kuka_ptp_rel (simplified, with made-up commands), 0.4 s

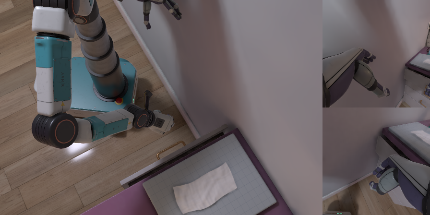R joints 2 67 -53 102 16 -20 93, 327 -302 723, -6 46 -88, 94 -28 -21, 22, tips 15 29 122, 21 66 123, 4 66 123, -12 67 120, -28 69 108. L joints 2 30 -67 144 140 75 -90, 296 -33 976, 39 -51 -77, -92 -22 -32, 93, tips 15 10 122, 21 -103 119, 4 -105 123, -13 -106 119, -28 -102 98. Torso joints 486. Camera 371 -744 2108, -4 32 -95, 99 11 0

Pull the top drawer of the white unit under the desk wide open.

R: PTP_REL {A1 -3.76, A2 -8.15, A3 5.86, A4 -1.40, A5 -13.96, A6 -18.51, A7 5.10}
R: GRIP(21.6)
